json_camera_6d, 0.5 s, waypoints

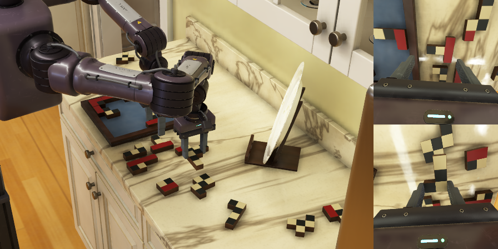R 21 78 1718, -1 83 56, -90 24 -37, 46. L -98 -2 1837, -1 83 56, 43 50 -75, 86. Base. Camera 1096, 0 -83 -55
{"right": {"position": [0.021, 0.078, 1.718], "rotation": [0.444, 0.503, -0.741, -0.896, 0.240, -0.374], "gripper": 0.046}, "left": {"position": [-0.098, -0.002, 1.837], "rotation": [0.901, -0.236, 0.363, 0.433, 0.503, -0.748], "gripper": 0.086}, "base": [0.000, 0.000, 0.000]}

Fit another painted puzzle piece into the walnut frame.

{"right": {"position": [0.021, 0.078, 1.718], "rotation": [0.444, 0.502, -0.742, -0.896, 0.241, -0.374], "gripper": 0.036}, "left": {"position": [-0.099, -0.003, 1.838], "rotation": [0.902, -0.236, 0.363, 0.433, 0.502, -0.749], "gripper": 0.086}, "base": [0.001, -0.031, 0.028]}
